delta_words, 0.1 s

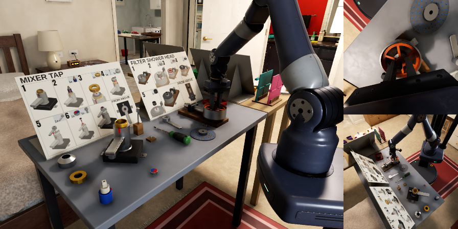R 203 391 999, 0 100 0, -92 0 -40, 25. Base. Camera 1271, 0 40 92, 100 -1 0

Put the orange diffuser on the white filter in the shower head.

R down 1 tipaway 0 open 30 B500500500
